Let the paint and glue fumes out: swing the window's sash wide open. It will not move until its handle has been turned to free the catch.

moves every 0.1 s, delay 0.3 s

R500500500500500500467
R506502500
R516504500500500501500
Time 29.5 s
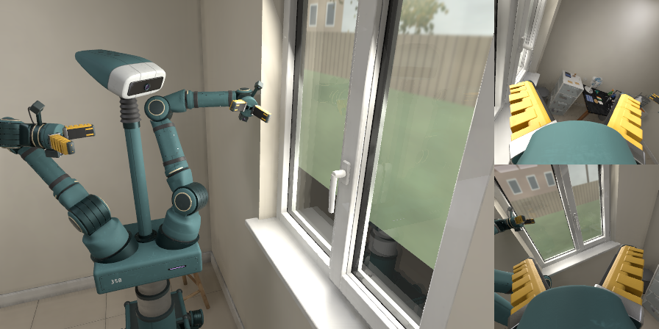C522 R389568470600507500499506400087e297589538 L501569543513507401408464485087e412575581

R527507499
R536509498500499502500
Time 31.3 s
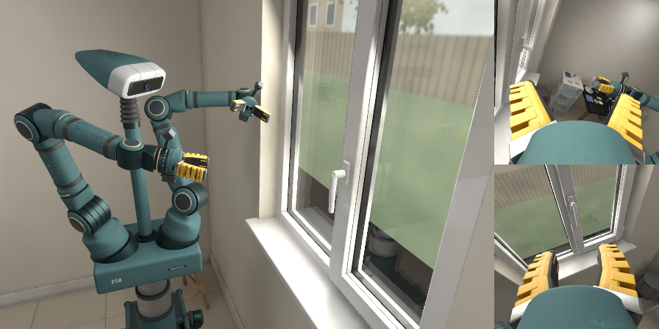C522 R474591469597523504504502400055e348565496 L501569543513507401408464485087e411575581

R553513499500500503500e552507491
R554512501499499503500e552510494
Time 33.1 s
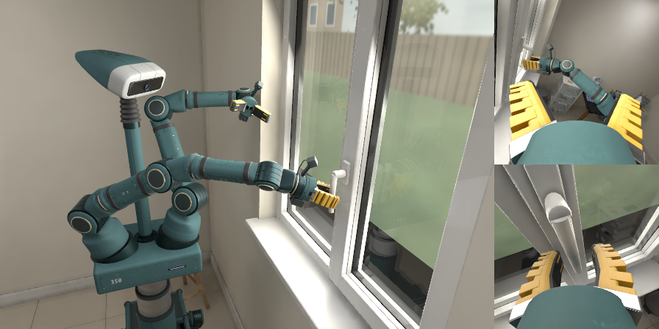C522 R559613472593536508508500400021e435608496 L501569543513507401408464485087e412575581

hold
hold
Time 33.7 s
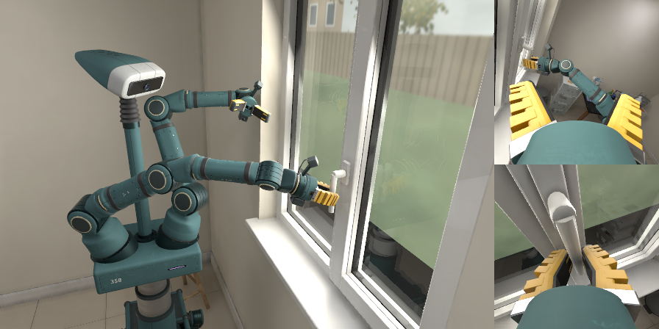C522 R559612473593536507508500400014e435608496 L501569543513507401408464485087e412575581

R503501482487501495500
R504501475482501494500
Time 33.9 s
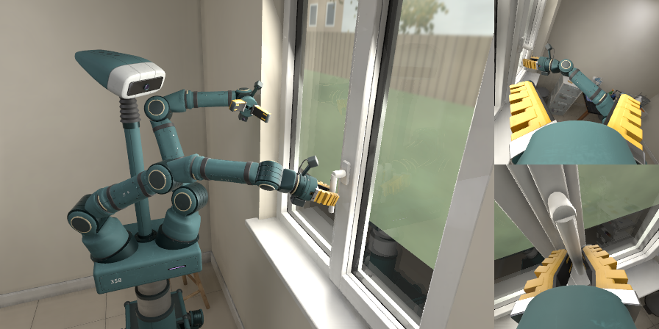C522 R559612473593536507508499400014e434607496 L501569543513507401408464485087e412575581

R505500470480502493500
R506498467479503492500
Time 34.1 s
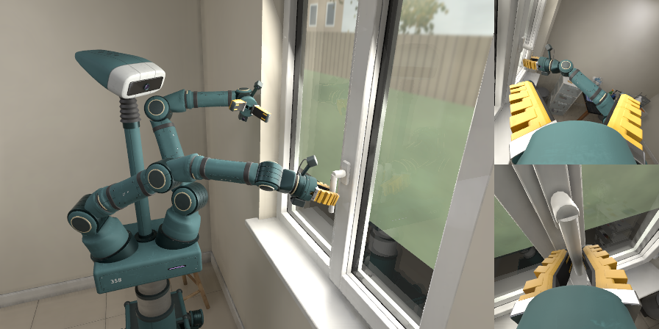C522 R559612473594533506509492401015e434607496 L501568544513507401408464485087e412575581

R505495467479504492500
R505493468479504492500
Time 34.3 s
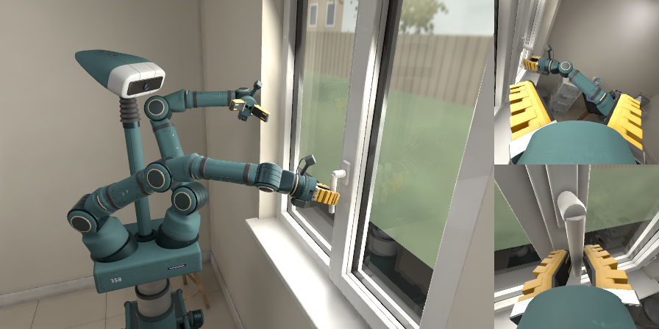C522 R559612472595530503510479403016e434607495 L501568545513506401408464485087e412575581

R504490468479505493500
R504488469478505493500
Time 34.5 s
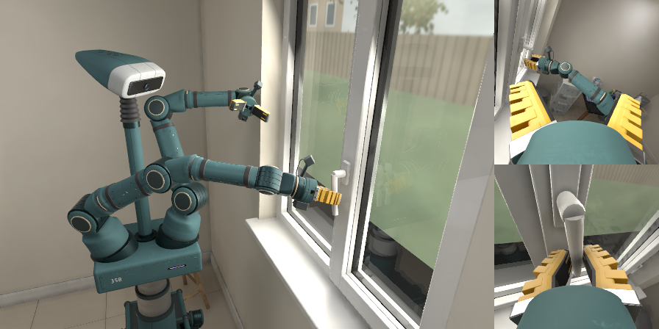C522 R560612469597526499508465407015e433606494 L501568544513507401408464485087e412575581

R503486470478505493500
R503484471479506493500
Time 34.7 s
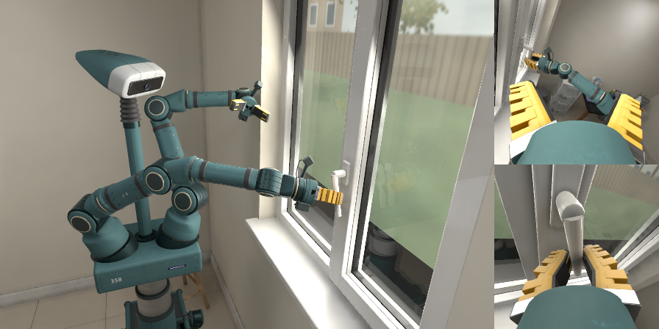C522 R561611467597522497507456410015e433607493 L501568544513507401408464485087e412575581

R502482472479507493500
R502480474478506493500
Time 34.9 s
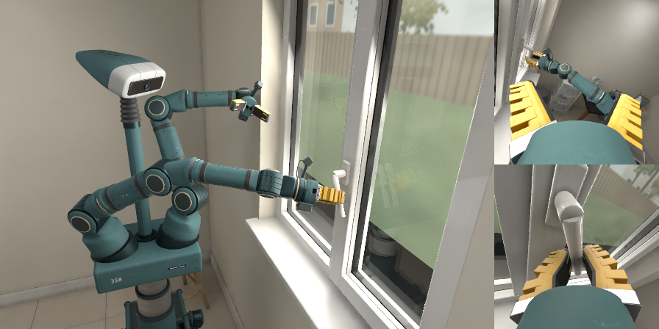C522 R562610465598517492504441420015e433608491 L501569544513507401408464485087e412575581

R501478475478506492500
R500477477479506492500
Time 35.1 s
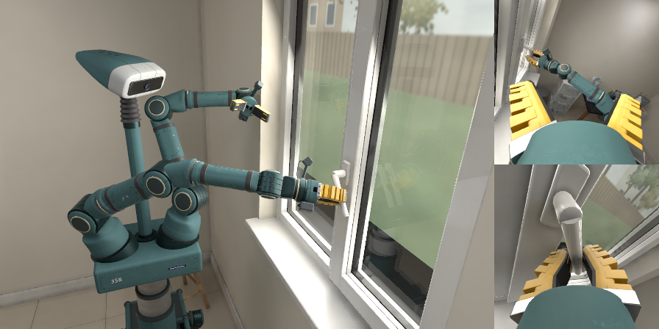C522 R562608463598513487500430428014e433608491 L501569544513507401408464485087e412575581

R500476478479507491500
R499475479479507491500
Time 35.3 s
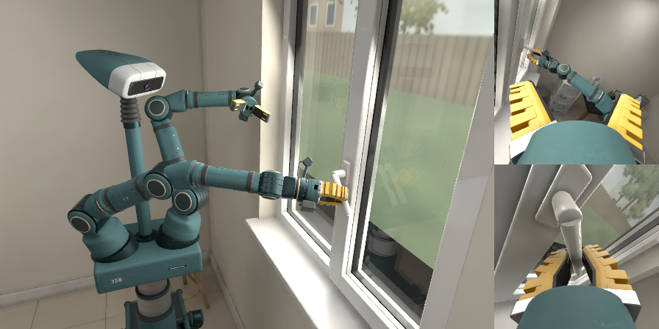C522 R563606461598508484497421439014e434609489 L501569544513507401408464485087e412575581

R498473480479507490500
R498471482478506490500
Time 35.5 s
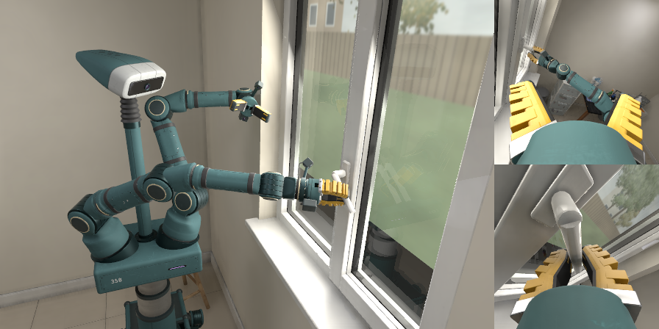C522 R564604460598502481493414450014e433611487 L501569544513507401408464485087e412575581

R497470483479506490500
R496469485479507490500
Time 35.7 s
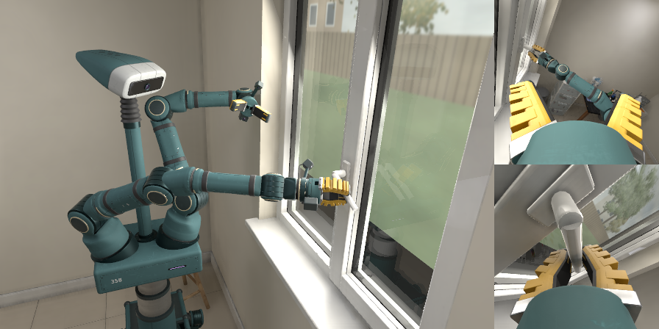C522 R564602459598495479487408463014e433613484 L502569544513507401408464485087e412575581

R496469487480507489500
R495469488482506489500
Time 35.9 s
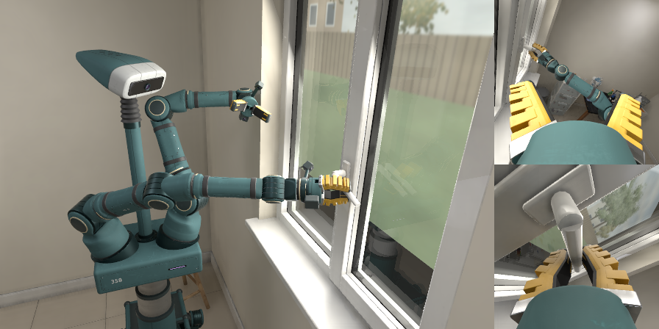C522 R564600458597488478483404476014e434616482 L502569543513507401408464485087e412575581

R494471490485505490500
R494472491487504492500
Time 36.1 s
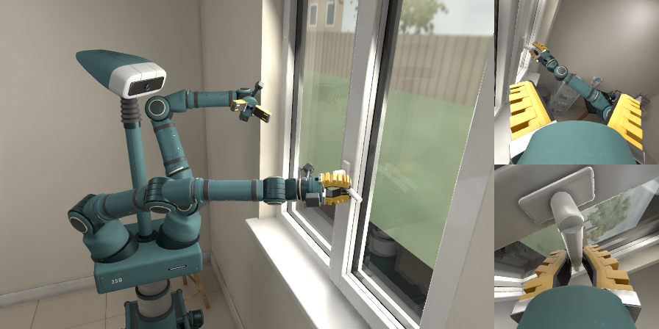C522 R564598458596483477479403485014e434617481 L502569543513507401408464485087e412575581

R494475491491503493500
hold
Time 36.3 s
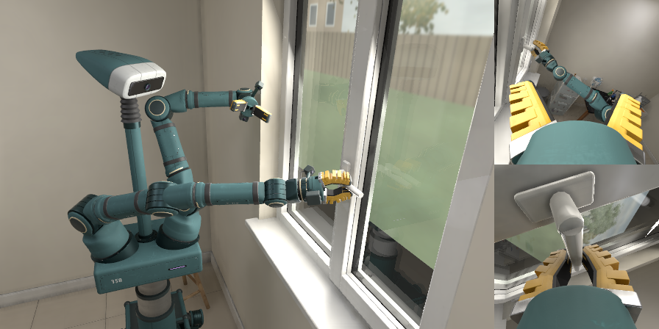C522 R565596457594475478474403498014e435621480 L502569543513507401408464485087e412575581

hold
hold
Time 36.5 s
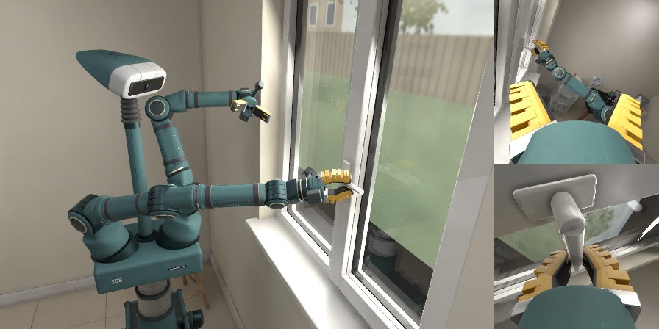C522 R565596457594473479473404503016e436623480 L502569543513507401408464485087e412575581

R490478491499502496500
R488480490501501497500
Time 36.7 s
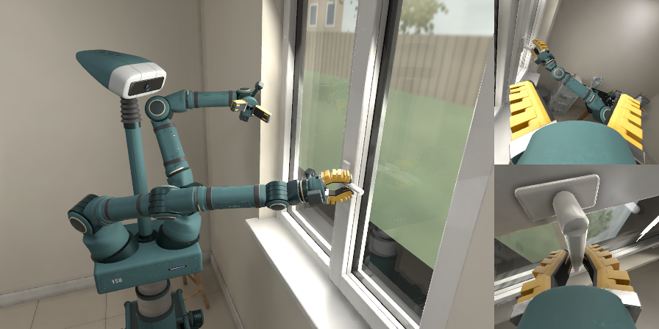C522 R565596457594472479472404503016e436623480 L502569543513507401408464485087e412575581

R486484488504499499500
R486488487506498500500
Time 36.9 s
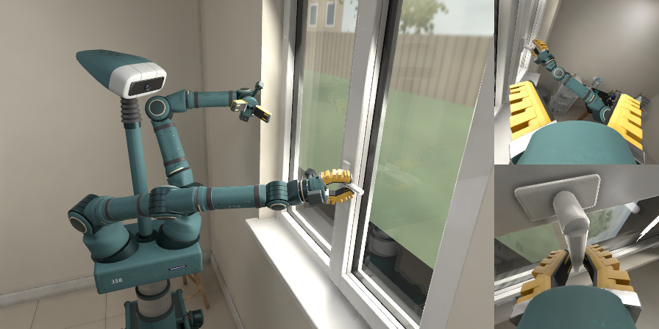C522 R565596457594472479472404503016e437623481 L502569543513507401408464485087e412575581

R485494486508497501500
R484499484509495501500
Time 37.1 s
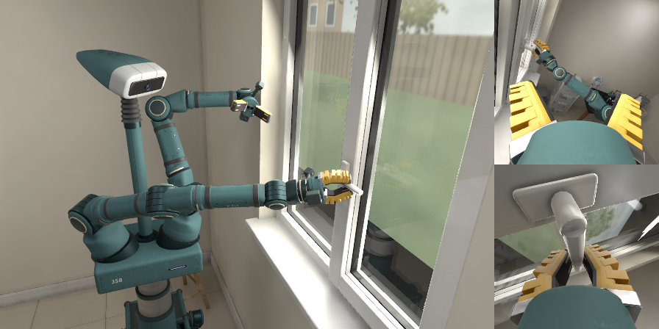C522 R563596456595475479474403497014e434619477 L502569543513507401408464485087e412575581

R477501477507491501500
R469501470504487501500
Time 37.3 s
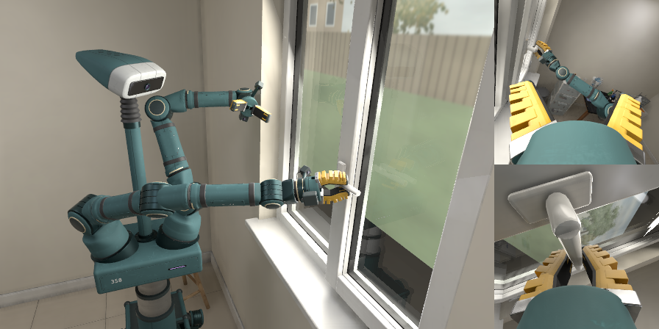C522 R560596455596478480476403491013e430617474 L501569543513507401408464485087e412575581

R465501464502487501500
R466500461502488501500
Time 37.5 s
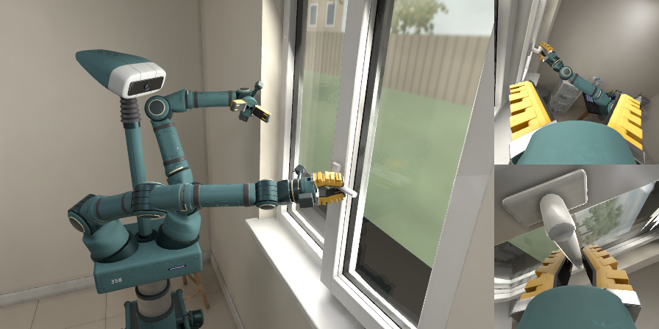C522 R556596452597480486478404484013e425616466 L501569544513507401408464485087e412575581

R470500461501489502500
R475499462501490502500
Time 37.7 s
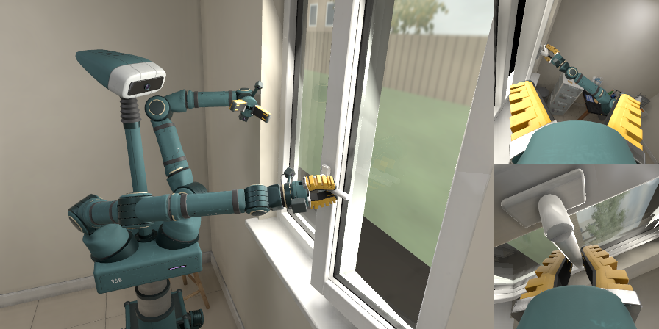C522 R548596446598480496480404481013e418621455 L501569543513507401408464485087e412575581

R480499465502491501500
R485499469502493500540
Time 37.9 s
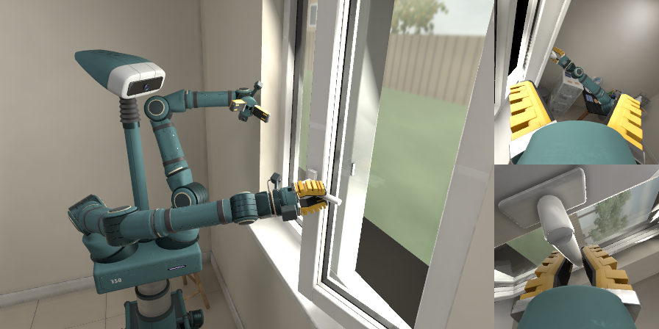C522 R541596438598481504482404479013e412627447 L501569543513507401408464485087e412575581

R490499475501495500540
R495499482501497501540
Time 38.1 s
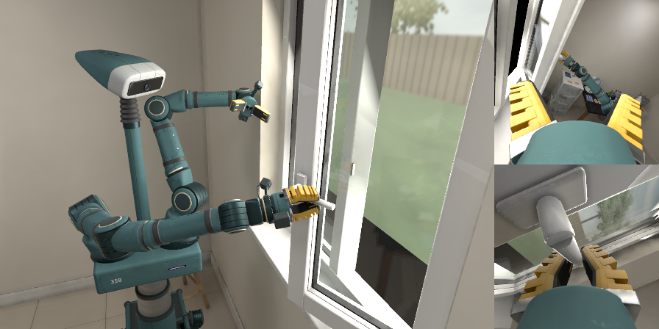C522 R536596432598482511485404477013e410632444 L501569543513507401408464485087e412575581

R499499489501498501540
R501499499500499500530
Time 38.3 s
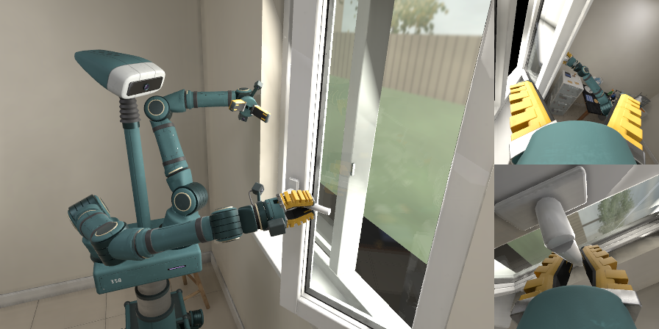C522 R532596427597482515486404476013e410634443 L501569543513507401408464485087e412575581

R499499501
hold
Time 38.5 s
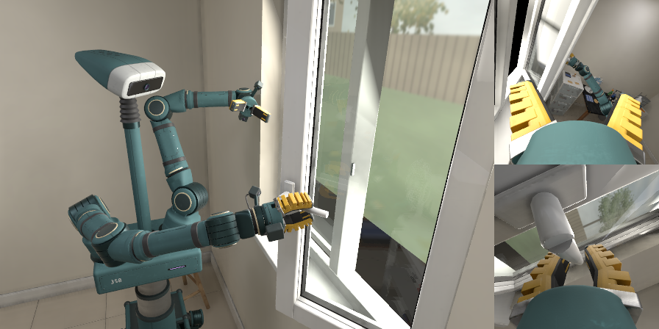C522 R533596424597482517487404475048e411634444 L502569543513507401408464485087e412575581

hold
hold
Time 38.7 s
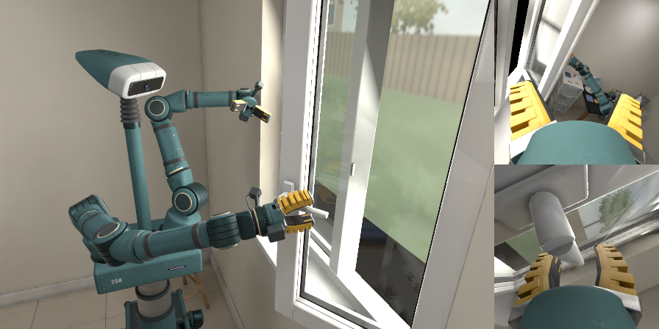C522 R532596424597482517487404475049e411634444 L501569543513507401408464485087e412575581

hold
hold
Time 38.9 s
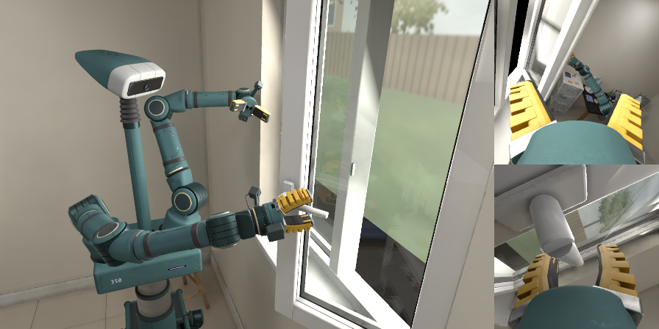C522 R532596424597482517487404475056e411634444 L501569543513507401408464485087e412575581

hold
R492500502
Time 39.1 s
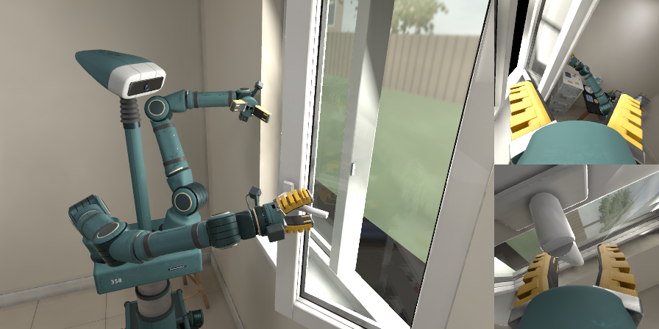C522 R532596424597482517487404475056e411634444 L501569543513507401408464485087e412575581

R481500506
R471500511502503501500
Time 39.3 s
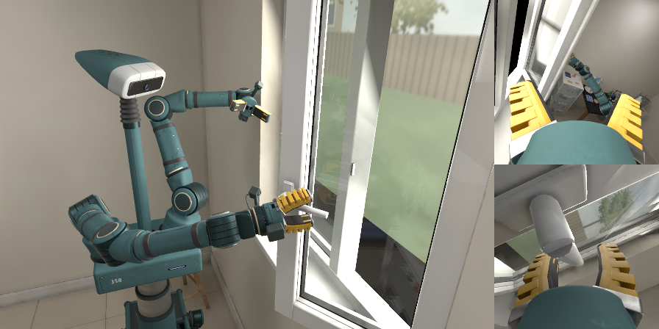C522 R532596424597482517487404475056e411634444 L501569543513507401408464485087e412575581

R466501517505506503460
R468504524507509505460
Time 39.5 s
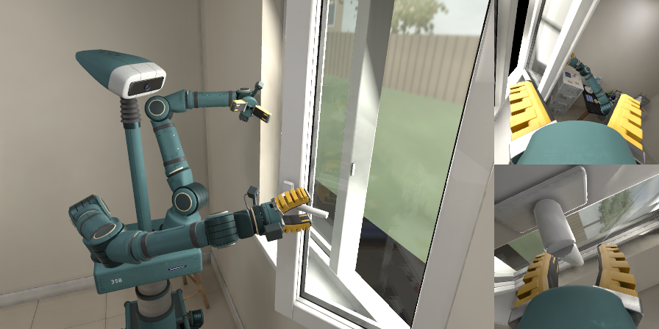C522 R529596425597482516487404475056e405634440 L502569543513507401408464485087e412575581

R472507530509511506460
R478511534511513506460
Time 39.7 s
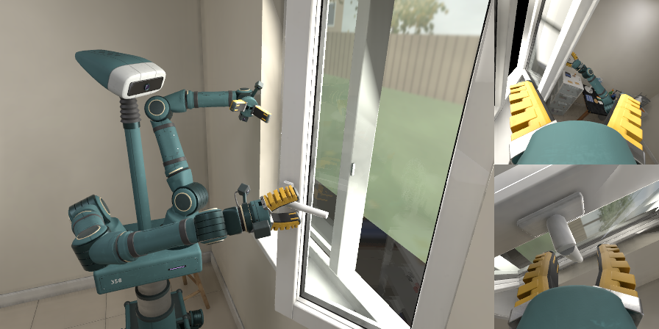C522 R521596428598483511487405473056e394629436 L501569543513507401408464485087e412575581

R483514536511514507465
R492515538511514507500
